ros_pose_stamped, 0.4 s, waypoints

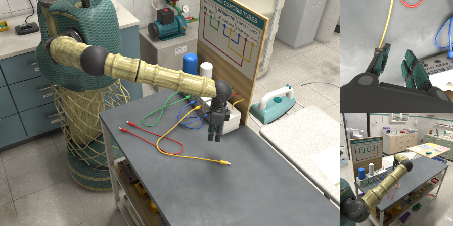R 924 -164 114, -2 1 -100, -48 88 1, 40. Camera 1343 -1105 1122, -43 62 -66, 82 57 1
pose: {position: {x: 0.9239, y: -0.1639, z: 0.1141}, orientation: {x: 0.248, y: -0.969, z: -0.004, w: 0.007}}
gripper: {position: 0.0398}

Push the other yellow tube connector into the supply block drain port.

pose: {position: {x: 0.9777, y: -0.2037, z: 0.0778}, orientation: {x: 0.178, y: -0.984, z: 0.001, w: 0.003}}
